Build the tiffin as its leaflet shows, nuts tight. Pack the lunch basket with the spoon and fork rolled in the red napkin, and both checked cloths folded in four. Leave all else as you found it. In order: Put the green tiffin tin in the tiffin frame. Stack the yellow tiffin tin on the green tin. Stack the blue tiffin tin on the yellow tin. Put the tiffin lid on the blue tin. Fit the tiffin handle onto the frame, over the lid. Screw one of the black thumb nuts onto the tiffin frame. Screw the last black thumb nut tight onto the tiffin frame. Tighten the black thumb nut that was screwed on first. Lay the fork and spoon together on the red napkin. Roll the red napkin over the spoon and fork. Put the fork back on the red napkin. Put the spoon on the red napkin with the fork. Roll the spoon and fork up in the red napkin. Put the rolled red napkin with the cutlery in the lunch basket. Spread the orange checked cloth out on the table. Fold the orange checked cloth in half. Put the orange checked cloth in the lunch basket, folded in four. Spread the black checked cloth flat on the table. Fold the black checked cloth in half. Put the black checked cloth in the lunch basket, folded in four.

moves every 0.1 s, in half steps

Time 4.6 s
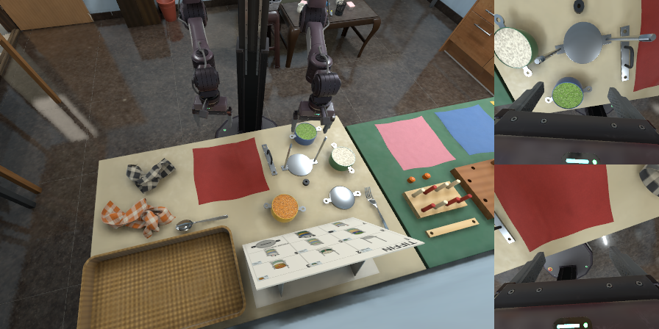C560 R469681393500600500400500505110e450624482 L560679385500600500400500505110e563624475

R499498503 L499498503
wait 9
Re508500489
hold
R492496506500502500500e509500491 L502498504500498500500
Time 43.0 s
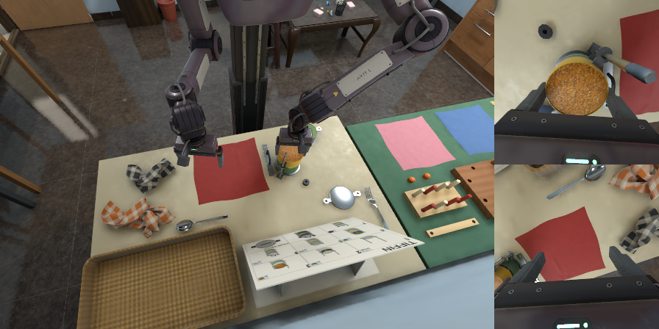C560 R465667341500600500400500510110e467621430 L544696370500600500400500504095e605586385

L522498500
L521498501500502500500
L518498500500510500500
L513498500499520498500
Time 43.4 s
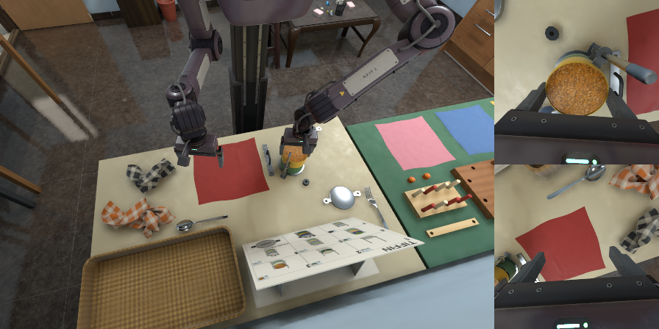C560 R465667341500600500400500510110e467621430 L548696369499600500401499510095e608584386

L512498501499524498500
L510498502500526500500
L510496502500526500500e500484491
L512496501500524500500
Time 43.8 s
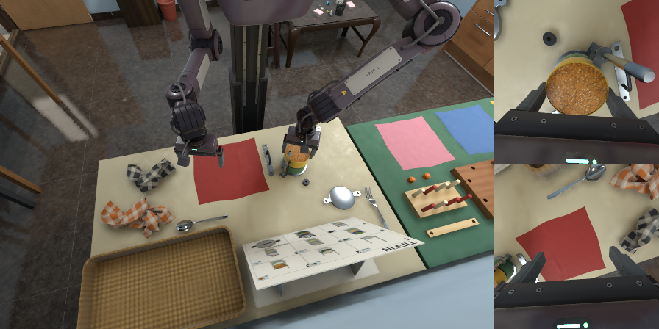C560 R465667341500600500400500510110e467621430 L550696369500600500404500529095e608582385

L509498500500524500500
L512498501500524500500
L510496502500526500500
L510498502499526498500
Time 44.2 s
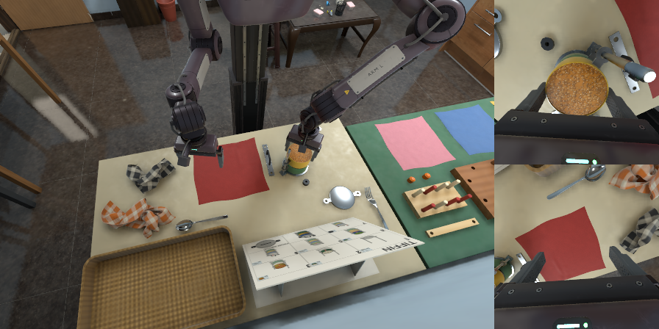C560 R465667341500600500400500510110e467621430 L552696369500600500412500547095e609580384

L510498502499524498500
L511496499500524500500
L512496501500526500500e500484491
L512498501500524500500
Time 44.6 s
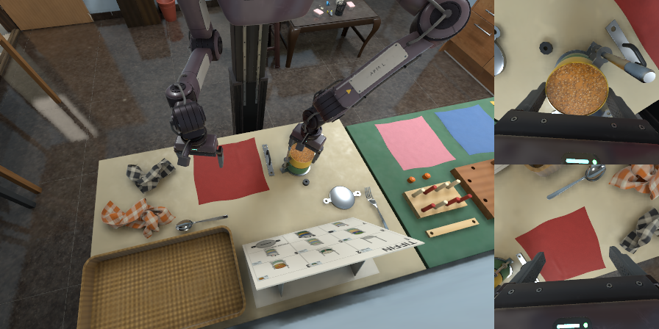C560 R465667341500600500400500510110e467621430 L555696369500600500422500563095e609577383

L510498502500524500500
L510498502498524501500e506498504
L505500502498514501500e509506509
L503502501500504500500
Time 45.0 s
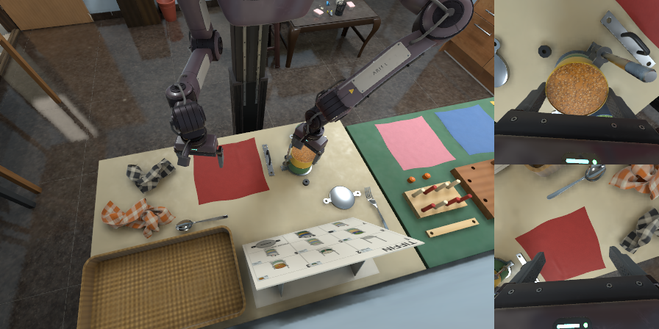C560 R465667341500600500400500510110e467622430 L556696369500600500431500573095e611576383

L501504502
L501504502
hold
L501504502
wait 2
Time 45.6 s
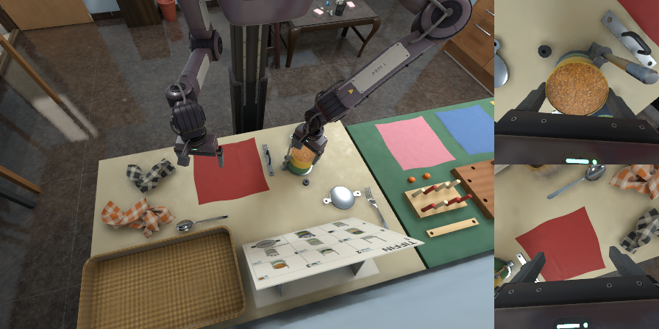C560 R465667341500600500400500510110e467622430 L556697369500600500432501573095e610577384

L501506502501500502515
hold
hold
hold
L496498502500500500500
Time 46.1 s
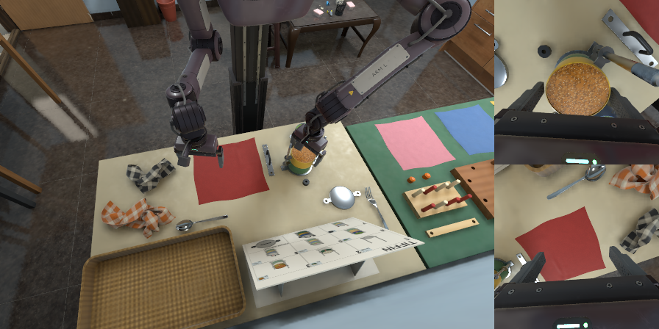C560 R465667341500600500400500510110e467622430 L557698369500600500432500573110e610577384

hold
L497478504
L499442503
L500418500
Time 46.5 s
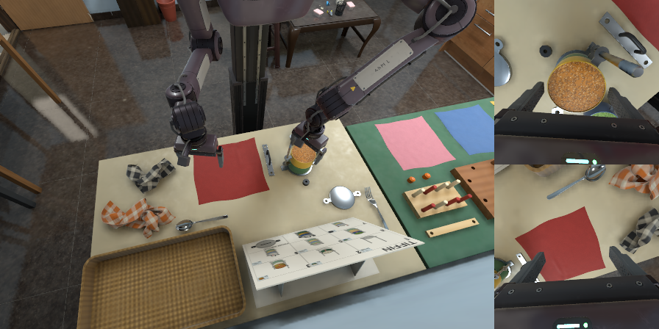C560 R465667341500600500400500510110e467622430 L556692369500600500432500573110e612574384

L501412502
L502412504
L501412502
L499432503
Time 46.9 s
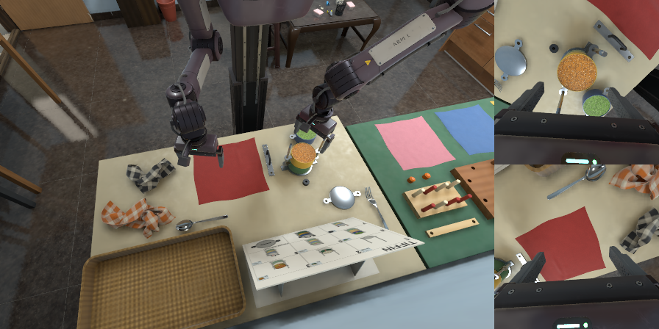C560 R465667341500600500400500510110e467622430 L557672369500600499432500573110e618565385

L499468503
hold
hold
hold
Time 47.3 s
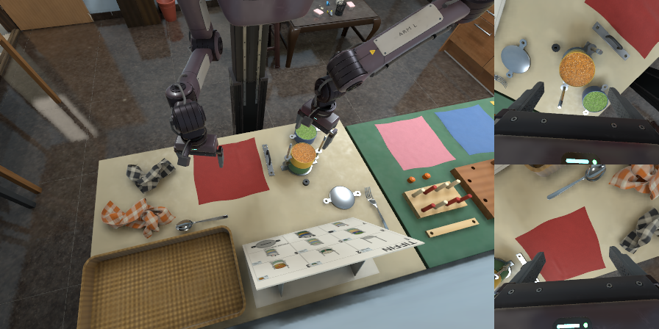C560 R465667341500600500400500510110e467622430 L557668369500600500432500573110e619563386

hold
hold
L497500504
hold
hold
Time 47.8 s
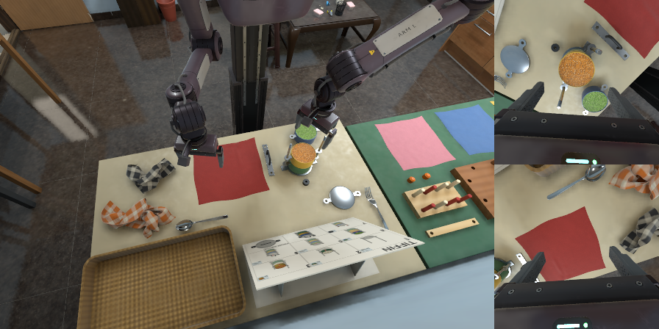C560 R465667341500600500400500510110e467622430 L556668369500600500432500573110e619563385

L500500500
hold
L503498521500498500500e507496505
L512498556500496500500e523494520
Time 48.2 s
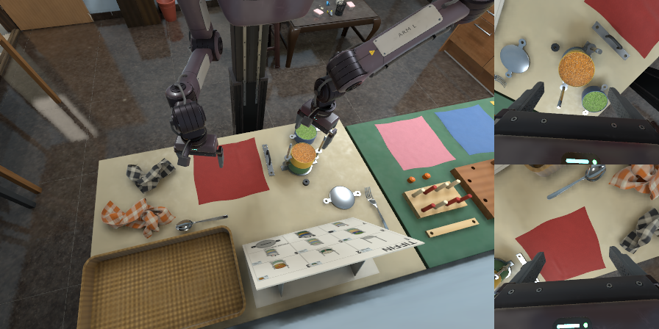C560 R465667341500600500400500510110e467622430 L557668370500600500431500573110e619563386

L519496580500494500500
L520496586500494500500
L520496586500494500500
L519498584500494500500
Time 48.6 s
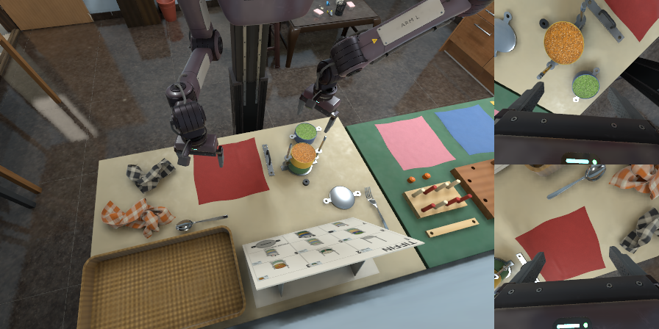C560 R465667342500600500400500510110e467621430 L561668388500600500428500569110e627563394

L517508572500494500500
L513528554500496500500
L510540544500496500500e516530541
L509544540500496500500e515540553
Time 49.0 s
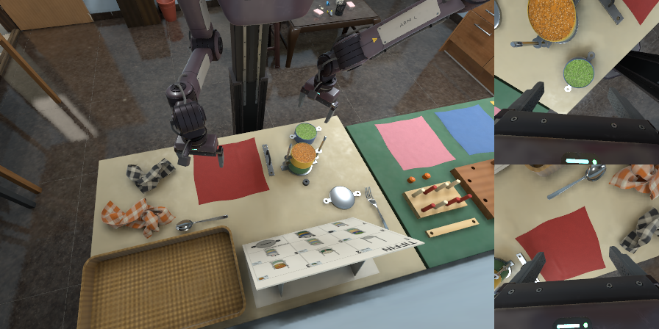C560 R465667341500600500400500510110e467621430 L565673401500600500425500567110e632568404

L507554532500496500500e509540545
L503572516
L499584503
L497588499e478550504
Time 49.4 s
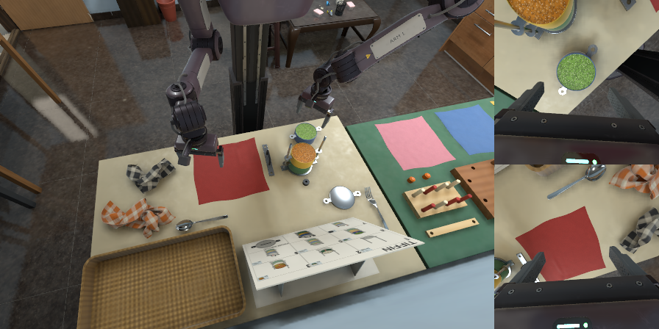C560 R465667342500600500400500510110e467621430 L566689405500600500424500565110e631577409

L497566499e485540510
L498528501
hold
L499498503
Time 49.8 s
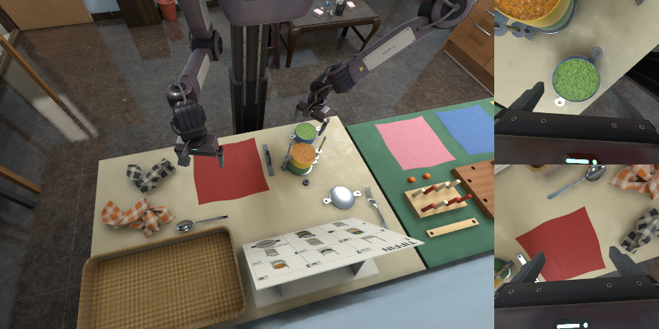C560 R465667341500600500400500510110e467622430 L566698405500600500424500565110e629582410

hold
L498512501
L501534502
L502548504
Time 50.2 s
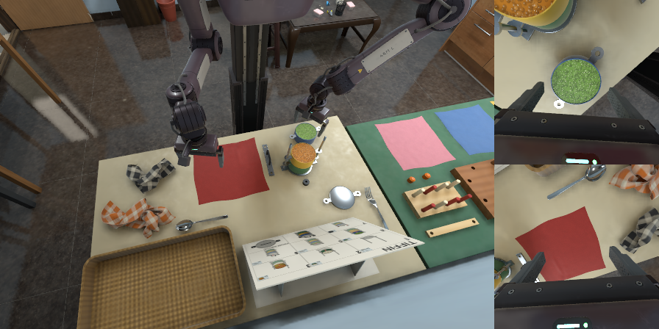C560 R465667341500600500400500510110e467622430 L566701405500600500424500565110e628584410

L502552504500502500500
L502540504
L499516503
hold
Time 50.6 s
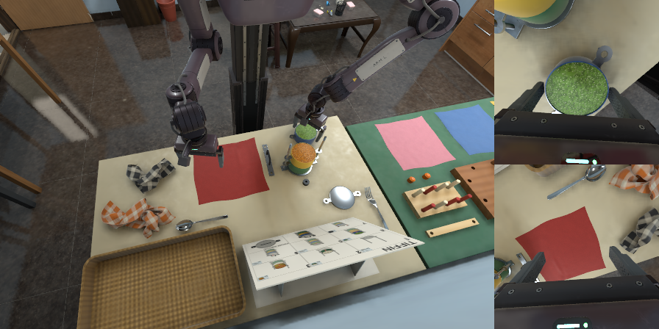C560 R465667341500600500400500510110e467622430 L566709405500600500425500566110e625588409

hold
L498500501500500500460
L498500501500500500460
L498498501500500500460
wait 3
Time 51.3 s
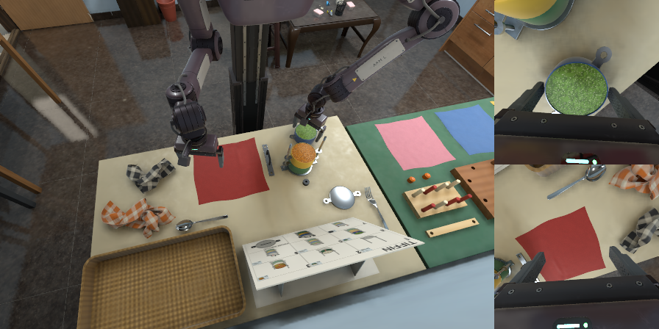C560 R465667341500600500400500510110e467622430 L566709405500600500425500566110e625588409

hold
L501500502499500498460
L499500503499500498460
L499500503500500500490
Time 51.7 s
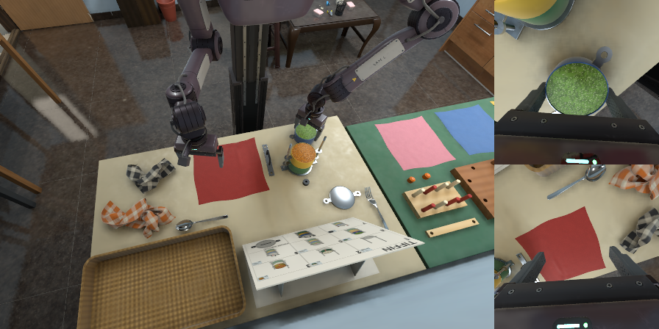C560 R465667341500600500400500510110e467622430 L566709405500600500425500566095e625588409

L499500503500500500490
L500500500500500500490
hold
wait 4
L499480503
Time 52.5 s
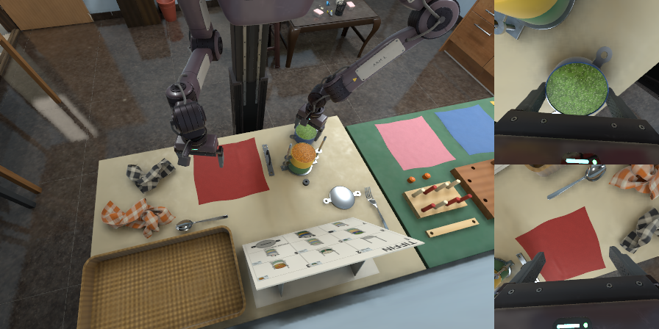C560 R465667341500600500400500510110e467622430 L566709405500600500425500566095e625588409

L499460503e513478500
L496452502e515474499
L496452502e515478504
L498452501e516478505
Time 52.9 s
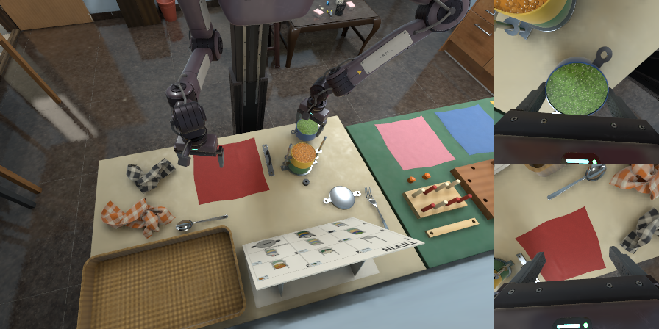C560 R465667341500600500400500510110e467622430 L566700405500600500425500566095e628583410

L498452501
L498444496
L496434491
L494430487
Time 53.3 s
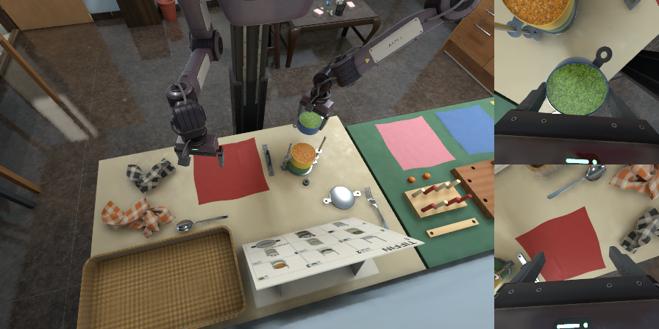C560 R465667341500600500400500510110e467622430 L566688404500600500425500566095e632578412

L496430487
L496432488e505470488
L494432487499500498500
L494430487
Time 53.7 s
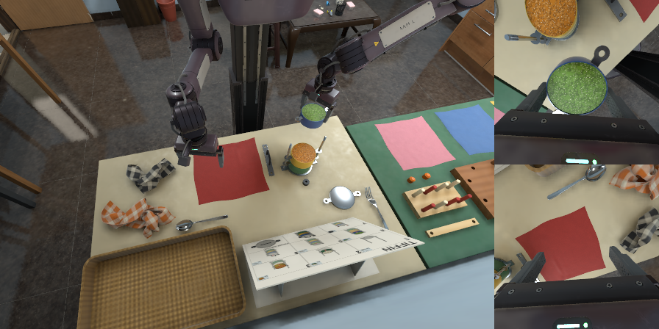C560 R465667341500600500400500510110e467621430 L565673401500600500425500566095e634572410

L493436486
L487460464500502500500
L481486443500504500500
L480496432500506500500
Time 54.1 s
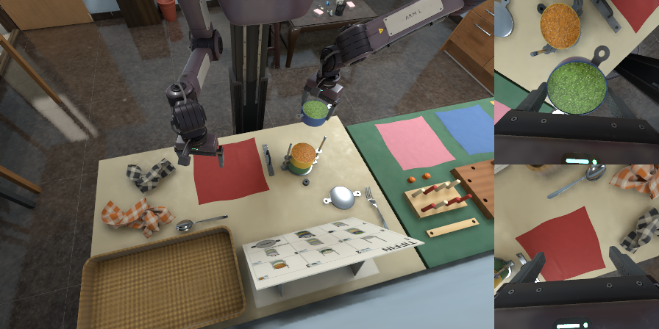C560 R465667342500600500400500510110e467621430 L563664393500600500426500567094e631569404

L480498432500506500500
L478496433500506500500e471494454
L479496435498506501500e470492457
L480496436497506499500
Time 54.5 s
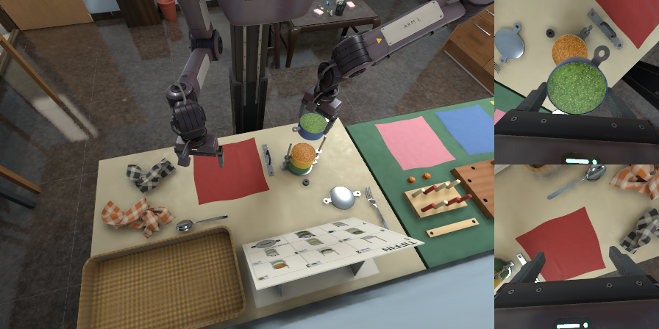C560 R465667341500600500400500510110e467621430 L559664377500600500429500570094e625568394

L482498440
L489508463500502500500
L496520488
L499526503
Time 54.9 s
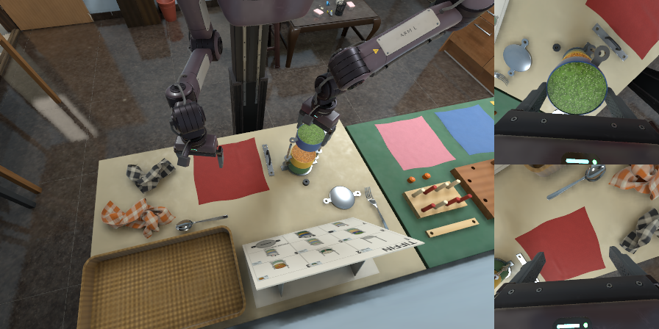C560 R465667341500600500400500510110e467622430 L556666368500600500430500572094e621570390

L500526504
L499526503
L499524503
L499514503
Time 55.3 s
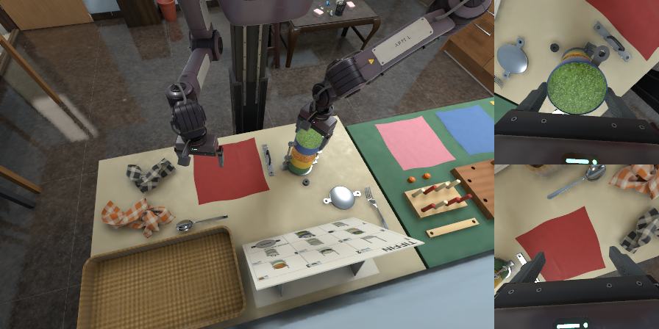C560 R465667341500600500400500510110e467621430 L556672369500600500430500572095e620573390

hold
hold
L501496502
L501490502
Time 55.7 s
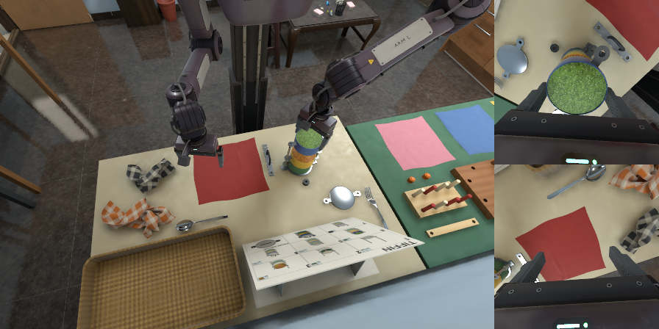C560 R465667341500600500400500510110e467622430 L556672369500600500430500572094e620573390

L498488501
hold
L499496503
hold
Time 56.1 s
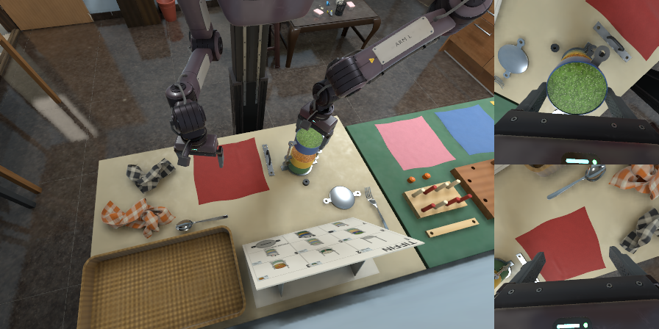C560 R465667341500600500400500510110e467622430 L556671369500600500430500572094e620572390

L499498503500502500500
L499502503500504500500
L501504502500508500500
L502502504
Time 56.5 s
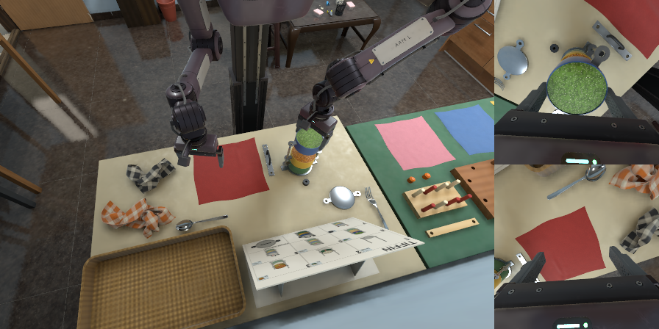C560 R465667341500600500400500510110e467622430 L556672369500600500433500574094e620572390

hold
hold
hold
L498502501
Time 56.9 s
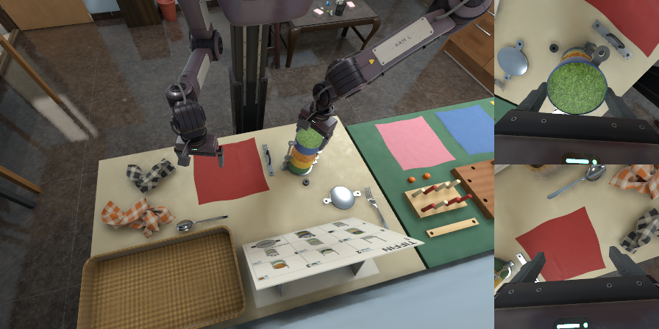C560 R465667341500600500400500510110e467622430 L557672369500600500433500575094e620573390

L498504501
L499506503
L499506503
L499506503
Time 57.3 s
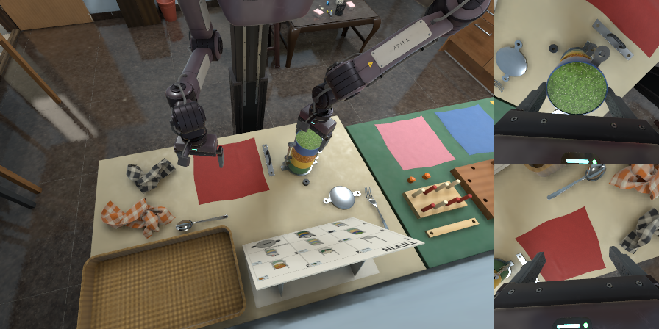C560 R465667341500600500400500510110e467622430 L556674369500600500433500575094e620573390

L499504503
L499502503
hold
hold
hold
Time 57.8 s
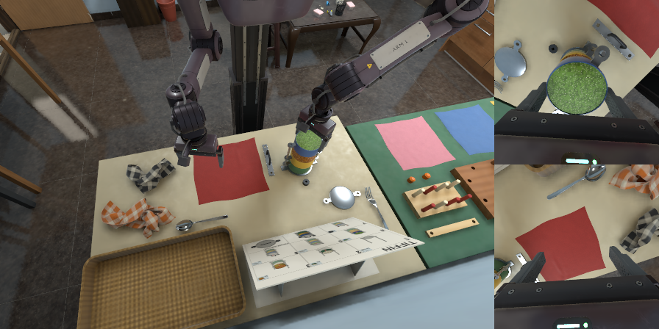C560 R465667341500600500400500510110e467622430 L556675369500600500434500575094e620574390

L499508503e498498496
L499518503
L498520501
L499522503
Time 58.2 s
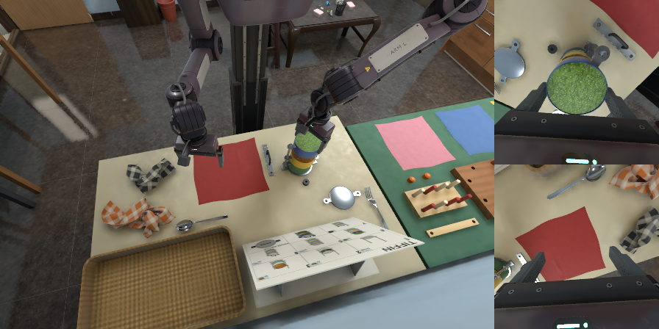C560 R465667341500600500400500510110e467621430 L556677369500600500434500575095e619574390

L499530503
L501536502
L500522500
L499510503
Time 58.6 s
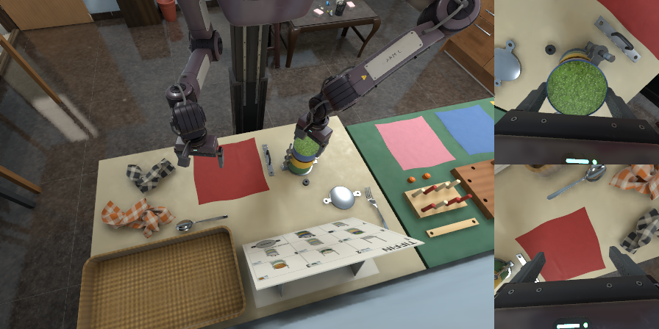C560 R465667341500600500400500510110e467622430 L556683369500600501434500575095e618577390

L499506503
L499506503
L499506503500500500500
hold
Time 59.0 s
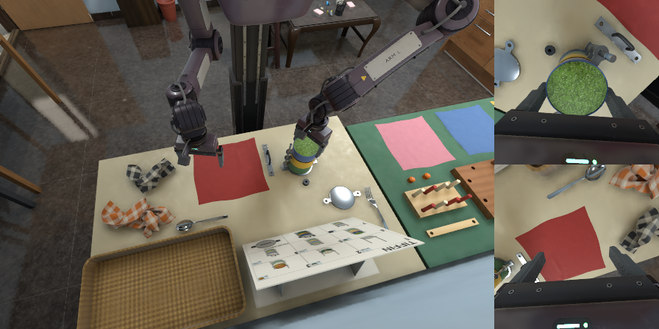C560 R465667342500600500400500510110e467621430 L556684369499600499433500575095e618578391

hold
hold
L499504503501500497515
hold
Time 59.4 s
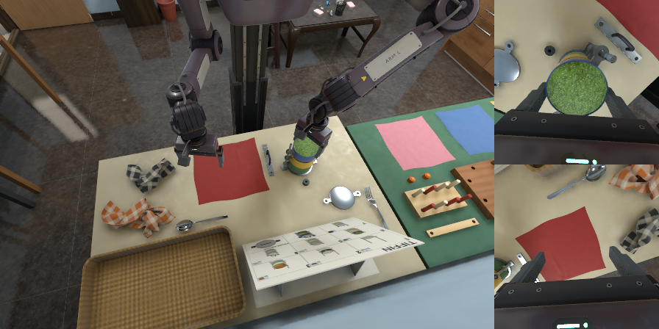C560 R465667341500600500400500510110e467621430 L556685369499600499433500575095e618578391

hold
hold
hold
hold
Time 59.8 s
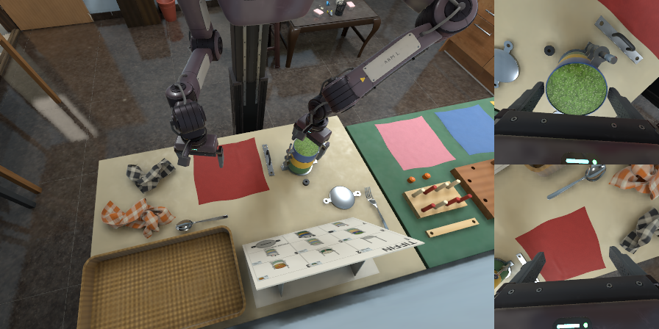C560 R465667341500600500400500510110e467622430 L556685369500600500433500575110e617578390

hold
hold
hold
L501464502
L501430502
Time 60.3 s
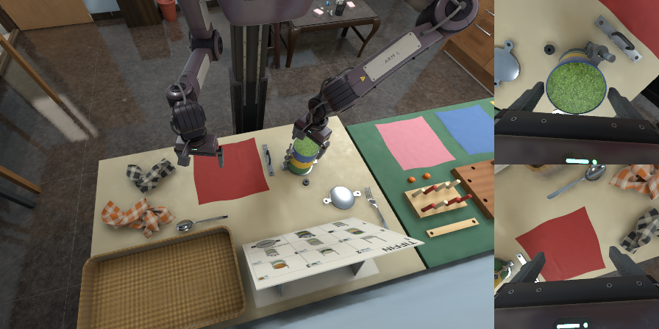C560 R465667341500600500400500510110e467621430 L556682369500600500434500575110e618577391

L499418503e518458496
L499426503
L501454502
hold
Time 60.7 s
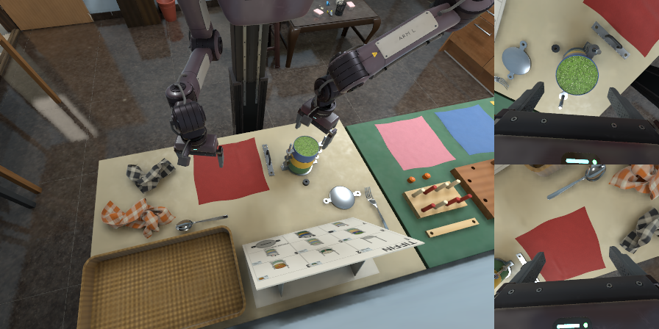C560 R465667341500600500400500510110e467621430 L556667369500600500433500575110e621570390

hold
L498500501
hold
hold
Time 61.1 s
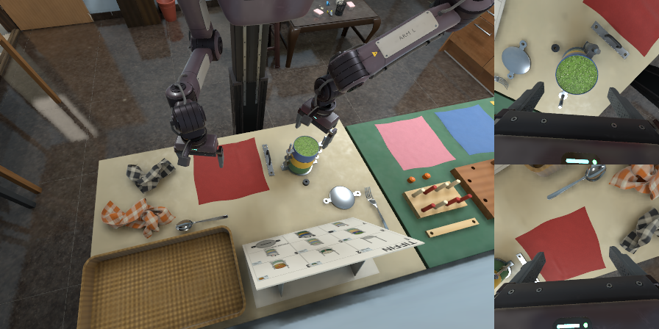C560 R465667341500600500400500510110e467621430 L556667369500600500433500575110e621570390

L526498476
L553498449
L565498441
L563500442500498500500
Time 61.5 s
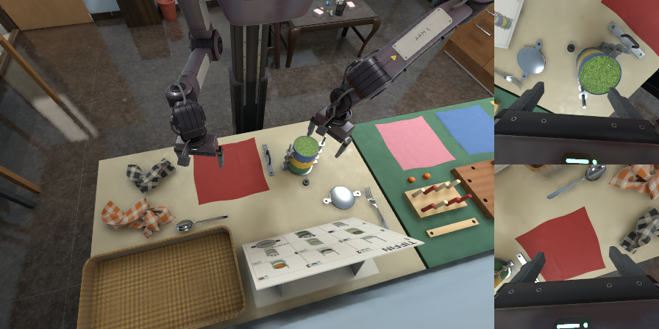C560 R465667341500600500400500510110e467621430 L568667358500600500433500575110e624567393

L562500440
L560498441e504484498
L561498443e504484498
L558502442500498500500e496490493
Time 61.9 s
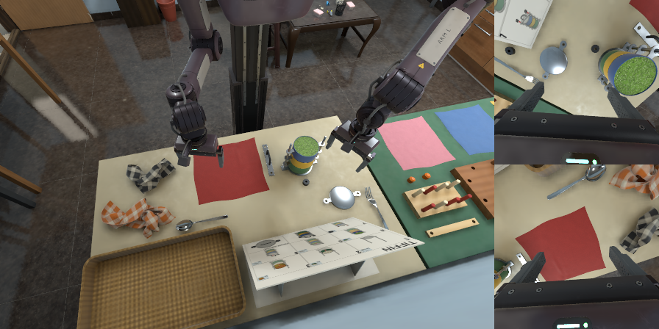C560 R465667341500600500400500510110e467621430 L582667345500600500433500574110e626564393

L550522448
L541544453
L536554455
L532554460
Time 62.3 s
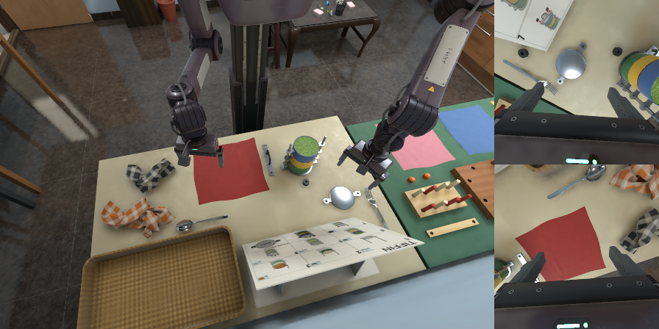C560 R465667341500600500400500510110e467621430 L591677334500600501432499574110e621567389

L517558476
L504564494
L499566503
L499566503
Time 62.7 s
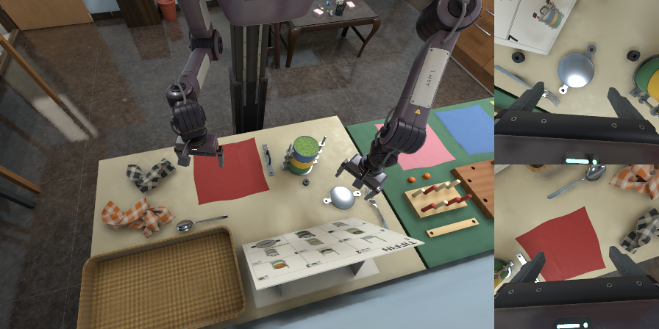C560 R465667341500600500400500510110e467621430 L593692332500600501432499574110e614575386

L499566503
L497562504
L496538502498498501500
hold
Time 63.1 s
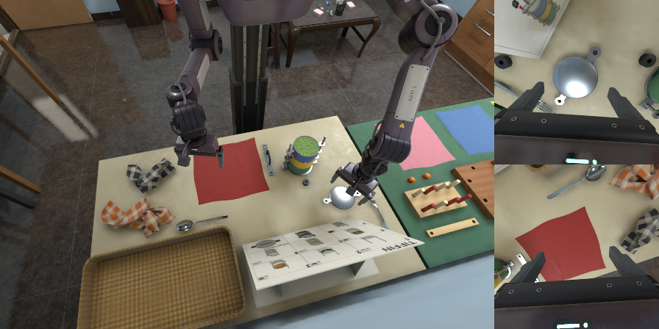C560 R465667341500600500400500510110e467621430 L592703331500600500432500573110e607583385

hold
hold
hold
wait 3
L499496503
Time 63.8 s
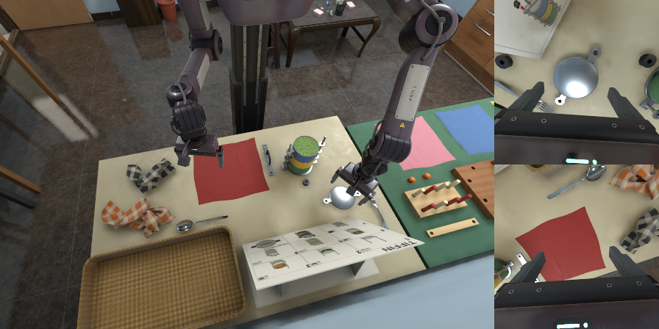C560 R465667341500600500400500510110e467621430 L592703331500600500432500573110e608583385

hold
hold
hold
L501516502
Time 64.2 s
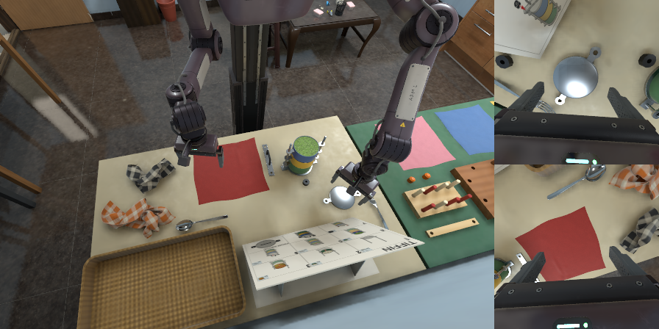C560 R465667341500600500400500510110e467621430 L593703331500600500432500573110e608583385

L503534501
L502542504
L504538503499502498500
L502530504
